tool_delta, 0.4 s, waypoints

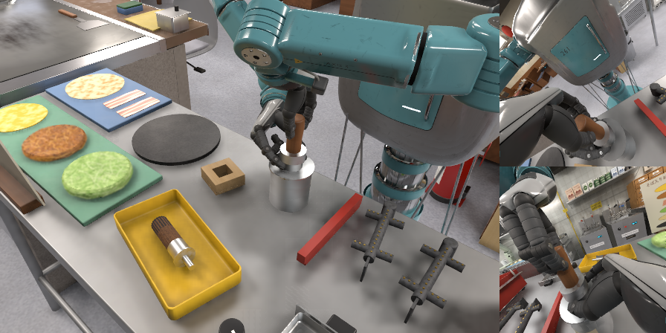R 81 444 593, 51 42 -75, -83 0 -56, 21, tips 16 23 124, 15 72 125, 7 45 62. L 83 368 587, -1 100 1, -49 1 -87, 23, tips 15 -28 124, 24 -66 125, 7 -66 125. Base. Camera 544, 0 62 79, 100 -1 0

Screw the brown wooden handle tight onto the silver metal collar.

R500500500500500500485t503524494i503477493m500500500 L500500499499501537485t502473490i498513496m499514494
